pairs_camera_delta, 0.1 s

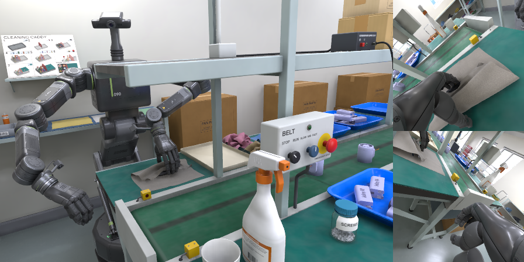R -368 281 872, 25 94 23, 95 -20 -24, 26, tips 15 26 125, 21 67 125, 4 67 125, -13 68 121, -28 69 109. L -134 153 1132, 6 96 26, -51 -19 84, 89, tips 15 5 124, 21 -99 125, 4 -99 125, -13 -99 122, -28 -99 105. Base. Camera 461, -5 -96 -27

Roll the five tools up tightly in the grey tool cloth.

R: grip=-1 thumb thumb_x=+0 thumb_y=+0 thumb_z=+0 index index_x=+0 index_y=+0 index_z=+0 middle middle_x=+0 middle_y=+0 middle_z=+0 ring ring_x=+0 ring_y=+0 ring_z=+0 little little_x=+0 little_y=+0 little_z=+0 | L: position x=+0 y=+0 z=+1 grip=-1 thumb thumb_x=+0 thumb_y=+0 thumb_z=+0 index index_x=+0 index_y=+0 index_z=+0 middle middle_x=+0 middle_y=+1 middle_z=+0 ring ring_x=+0 ring_y=+0 ring_z=+0 little little_x=+0 little_y=-1 little_z=+0 | base forward=+0 left=+0 turn_left=+0.0
